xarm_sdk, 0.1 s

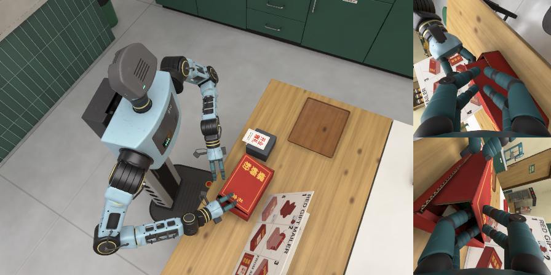R 382 -120 898, 58 73 -36, 48 5 87, 1, tips 18 -10 129, 19 7 128, -19 6 125, -19 -8 126. L 303 -44 930, 31 -68 -67, -27 61 -74, 4, tips 19 10 131, 19 -10 131, -19 -13 132, -19 10 131. Base. Camera 500 -453 2088, -23 44 -87, 95 28 -11
right.set_servo_cartesian([381.7, -120.1, 898.4, 112.5, -19.0, 133.6])
right.set_gripper_position(8)
right.move_thumb(18.2, -10.4, 129.1)
right.move_index(18.6, 6.9, 128.3)
right.move_middle(-18.6, 5.6, 125.5)
right.move_ring(-18.6, -7.7, 126.5)
left.set_servo_cartesian([302.8, -43.9, 930.3, -131.9, 0.3, -155.5])
left.set_gripper_position(32)
left.move_thumb(18.8, 10.3, 131.2)
left.move_index(18.6, -10.0, 131.3)
left.move_middle(-18.6, -13.0, 132.3)
left.move_ring(-18.6, 9.9, 131.4)
base.move(0.0, 0.0, 0.0)

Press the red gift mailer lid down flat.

right.set_servo_cartesian([381.6, -120.2, 897.3, 112.7, -18.7, 133.5])
right.set_gripper_position(0)
right.move_thumb(19.2, -0.4, 124.1)
right.move_index(18.6, -9.5, 120.0)
right.move_middle(-18.6, -20.1, 106.7)
right.move_ring(-18.6, 23.3, 99.5)
left.set_servo_cartesian([335.2, -8.9, 961.0, -139.4, 0.3, -158.5])
left.set_gripper_position(30)
left.move_thumb(18.8, 10.8, 131.5)
left.move_index(18.6, -9.8, 131.2)
left.move_middle(-18.6, -10.0, 131.2)
left.move_ring(-18.6, 9.7, 131.3)
base.move(0.0, -0.1, 0.0)
